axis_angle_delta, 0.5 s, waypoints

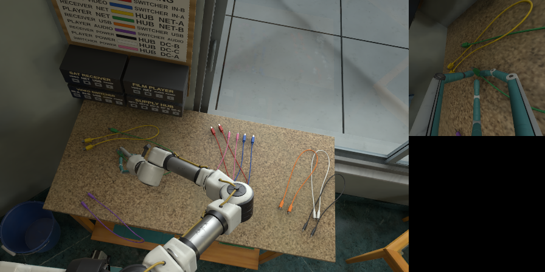R 559 1 35, 47 54 -70, -46 -53 -72, 17, tips 0 -15 200, 13 7 199, -13 7 199. Base. Camera 14 -292 1419, 45 -3 -89, 11 -99 8

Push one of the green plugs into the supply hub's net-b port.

position: 0.5 0.4 -1.8; rotation: 0.04 0.03 1.00 1.5; gripper: 1.7; thumb: 0.0 0.0 -0.1; index: 0.0 0.0 0.0; middle: 0.0 0.0 0.0
base: 0.0 0.0 0.0
